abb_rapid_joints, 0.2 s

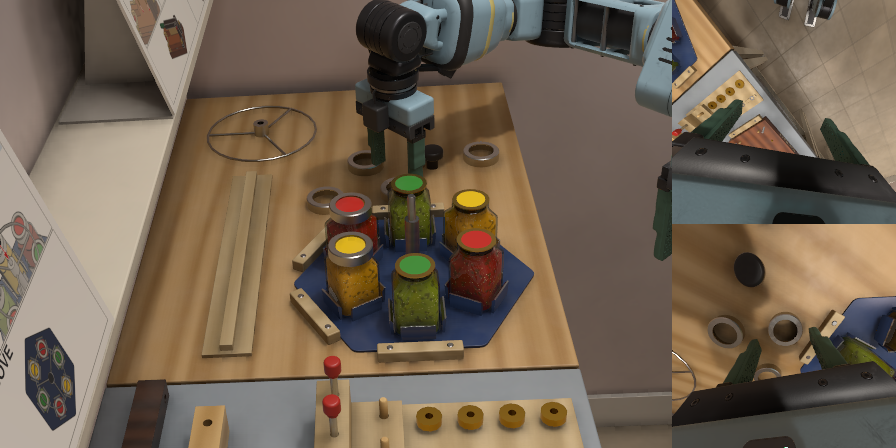R joints -32 65 72 111 82 -103 0, 271 -609 49, -1 0 -100, 3 100 0, 68. L joints 143 7 -85 88 -65 99 -96, 431 -32 252, 0 0 -100, 0 100 0, 110. Torso joints 388. Base. Camera 1119 285 805, -52 -64 -57, -74 66 -6
T_ROB_R: MoveAbsJ [-32.2,65.2,71.7,111.3,81.8,-102.8,-0.4], vmax, fine, tool0;
T_ROB_R: g_MoveTo 67.8;
T_ROB_L: MoveAbsJ [143.2,7.4,-84.9,87.9,-65.5,98.5,-96.4], vmax, fine, tool0;
T_ROB_L: g_MoveTo 110.0;
Set_torso [388.3];
Set_base [0.0,0.0,0.0];

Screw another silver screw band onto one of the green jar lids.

T_ROB_R: MoveAbsJ [-32.4,64.6,69.7,111.7,80.9,-100.9,-0.2], vmax, fine, tool0;
Set_base [-0.1,0.0,0.0];
